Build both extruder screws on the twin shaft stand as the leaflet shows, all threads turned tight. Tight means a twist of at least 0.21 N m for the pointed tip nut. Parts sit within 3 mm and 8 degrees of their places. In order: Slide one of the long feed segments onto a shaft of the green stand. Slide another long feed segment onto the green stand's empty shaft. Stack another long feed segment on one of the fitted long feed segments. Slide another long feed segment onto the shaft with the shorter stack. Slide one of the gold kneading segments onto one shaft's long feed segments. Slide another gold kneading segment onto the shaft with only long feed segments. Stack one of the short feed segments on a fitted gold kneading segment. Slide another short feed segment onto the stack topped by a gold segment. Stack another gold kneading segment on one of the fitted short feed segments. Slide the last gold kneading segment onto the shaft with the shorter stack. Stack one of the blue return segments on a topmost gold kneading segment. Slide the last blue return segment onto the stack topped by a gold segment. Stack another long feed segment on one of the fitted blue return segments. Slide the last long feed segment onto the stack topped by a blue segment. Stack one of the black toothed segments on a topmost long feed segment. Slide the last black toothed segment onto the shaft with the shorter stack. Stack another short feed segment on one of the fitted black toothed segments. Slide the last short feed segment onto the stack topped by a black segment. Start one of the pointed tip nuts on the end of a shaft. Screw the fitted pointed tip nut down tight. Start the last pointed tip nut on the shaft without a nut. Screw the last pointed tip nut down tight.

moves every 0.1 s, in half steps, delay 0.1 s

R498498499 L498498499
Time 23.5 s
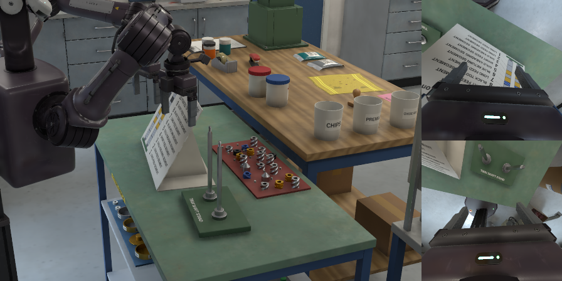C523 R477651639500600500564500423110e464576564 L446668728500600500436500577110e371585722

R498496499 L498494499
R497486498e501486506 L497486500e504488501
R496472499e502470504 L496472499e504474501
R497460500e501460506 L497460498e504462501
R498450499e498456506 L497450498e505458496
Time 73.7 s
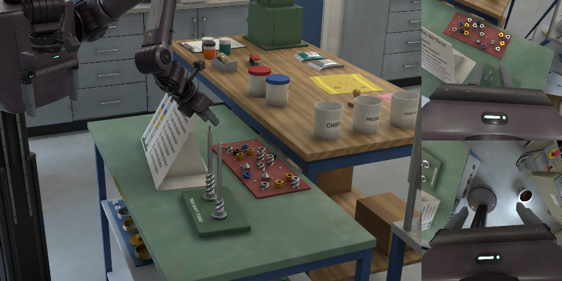C523 R413616568500600500443500418110e337541560 L500660663550575543565500424035e469557686

L529508511487522515500
L531522512486526517500
L530528509486528517500e517532593
L530528509486528517500e521554603
L529528511485528518500e515564604
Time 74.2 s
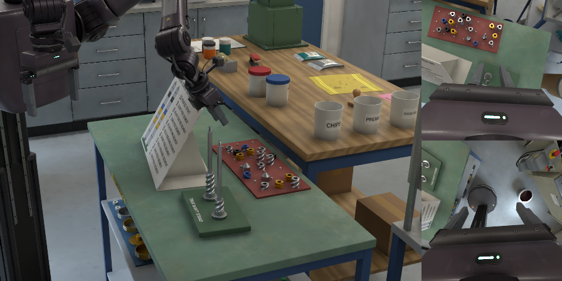C523 R413616568500600500443500418110e337541560 L508663665545586523547499412035e472559707

L531528512485530518500e505566597
L532528510486530517500e500570583
L531530512487530515500e496572571
L532530513485530514500e492566560
L535532513486532512500e492556543
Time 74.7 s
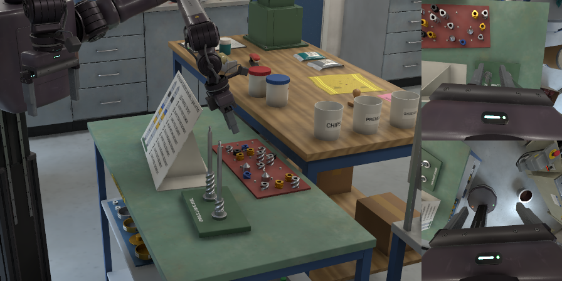C523 R414616568500600500443500418110e337541560 L517672668533595500522492403035e473577733

L537534514488532511500e494548530
L538534515487534508500e496542519
L543534516488534504500e500536507
L546538518489536502500e505526496
L549538520490536497500e507522493
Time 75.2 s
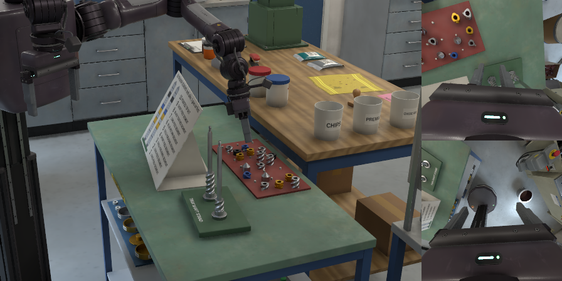C523 R414616568500600500443500418110e337541560 L528682672520596480493481402035e471590741

L551538521491534491500
L551540521493532485500
L552540520494532481500
L552538520495528477500
L551536519497526473500
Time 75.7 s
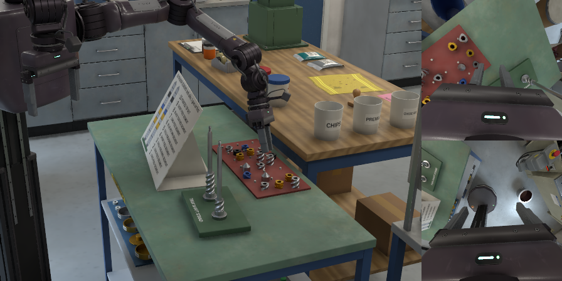C523 R414616568500600500443500418110e337541560 L544693678519592467460477411035e473595739

L548534519496524470500
L549532517495520469500
L547530516496520468500e504538491
L546528515498520469500e501542488
L541526514497516473500
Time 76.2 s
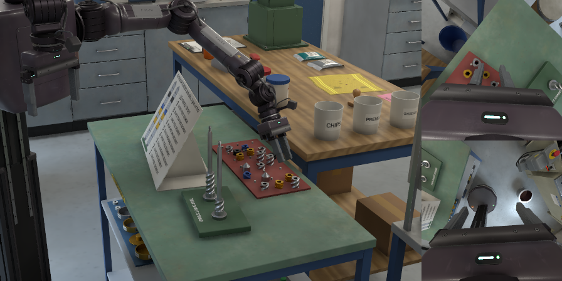C523 R414616568500600500443500418110e337541560 L558703683535584457436488424035e474603737

L535522510497514476500
L524516507497510480500
L514510505498506486500
L506502502500504493500
hold
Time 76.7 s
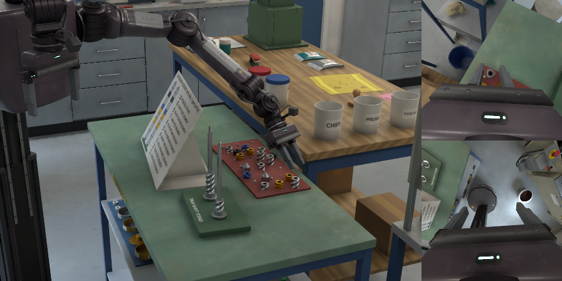C523 R414616568500600500443500418110e337541560 L567710686545575451426499432035e475611733

hold
L496498499
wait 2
L496496499
hold
L496496499
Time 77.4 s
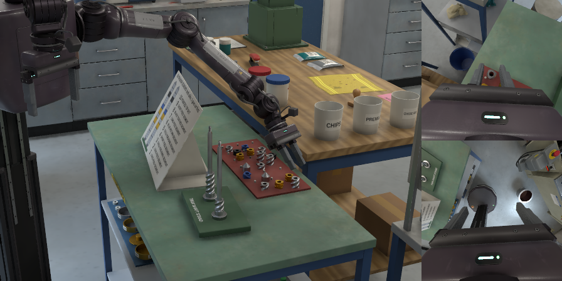C523 R414616568500600500443500418110e337541560 L568710686545574451426500433035e475611733

hold
hold
L497516500
L496534499
L494544498
L497544498
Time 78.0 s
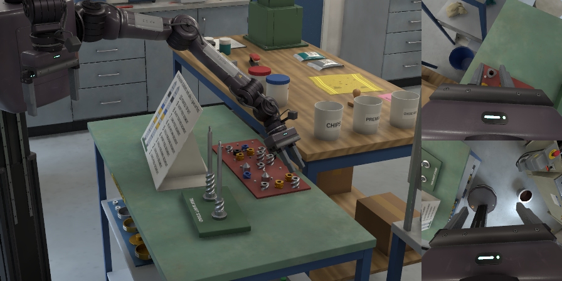C523 R414616568500600500443500418110e337541560 L567714686545575451426500433035e475614731

L496540499
L496532499
L496516499
hold
hold
